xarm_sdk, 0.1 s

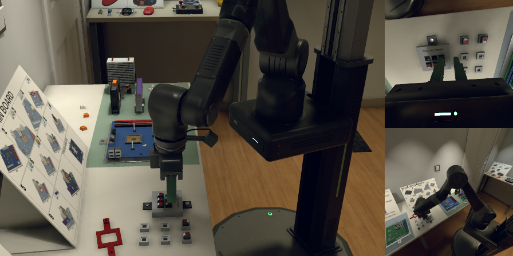R 523 287 65, 0 0 -100, 34 94 0, 20. Base. Camera 829 1122 705, -35 -81 -47, -92 39 0
arm.set_servo_cartesian([522.9, 286.5, 65.5, -180.0, 0.2, 160.3])
arm.set_gripper_position(153)
base.move(0.0, 0.0, 0.0)

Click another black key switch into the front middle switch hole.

arm.set_servo_cartesian([523.0, 330.0, 70.3, -180.0, 0.2, 160.3])
arm.set_gripper_position(200)
base.move(0.0, -0.1, 0.0)
